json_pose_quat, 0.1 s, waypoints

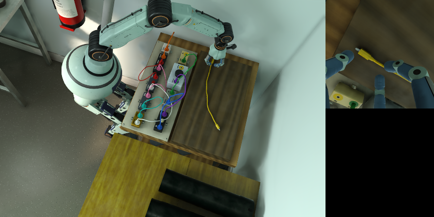R 519 203 869, 0 2 -100, 8 -100 -2, 44, tips 0 -56 147, 15 9 146, -15 9 147. Base. Camera 440 -784 2196, -7 43 -90, 95 31 8
{"arm": {"position": [0.519, 0.203, 0.869], "rotation": [0.009, -0.999, -0.041, -0.002], "gripper": 0.044, "thumb": [0.000, -0.056, 0.147], "index": [0.015, 0.009, 0.146], "middle": [-0.015, 0.009, 0.147]}, "base": [0.000, 0.000, 0.000]}

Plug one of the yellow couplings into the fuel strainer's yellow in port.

{"arm": {"position": [0.517, 0.203, 0.869], "rotation": [0.009, -1.000, 0.005, -0.003], "gripper": 0.045, "index": [0.015, 0.008, 0.146], "middle": [-0.015, 0.008, 0.147]}}
